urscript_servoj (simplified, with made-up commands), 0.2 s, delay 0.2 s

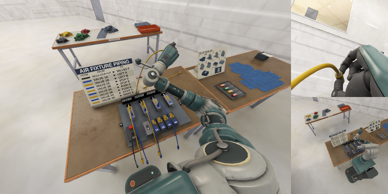R joints 38 46 -38 114 -50 -102 82, 568 -376 1301, 59 -74 -33, -5 -44 90, 2, tips 17 35 107, 19 59 108, 7 43 67, -10 40 59, -20 36 57. Torso joints 847. Base. Head -23 50. Camera 124 -34 1563, 59 -24 -77, -39 -92 0
servoj([0.6711, 0.8055, -0.6672, 1.9983, -0.8779, -1.7814, 1.4329])
rq_move(250)
set_thumb([0.017, 0.035, 0.107])
set_index([0.019, 0.059, 0.108])
set_middle([0.007, 0.043, 0.067])
set_ring([-0.010, 0.040, 0.059])
set_little([-0.020, 0.036, 0.057])
set_torso([0.847])
set_base([0.000, 0.000, 0.0000])
set_head([-0.3981, 0.8804])

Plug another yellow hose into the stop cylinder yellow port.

servoj([0.7055, 0.6918, -0.7574, 2.1272, -0.8904, -1.7788, 1.3773])
rq_move(255)
set_thumb([0.021, 0.057, 0.091])
set_index([0.023, 0.037, 0.092])
set_little([-0.019, 0.037, 0.057])
set_base([0.000, 0.000, -0.0003])
set_head([-0.3969, 0.8781])
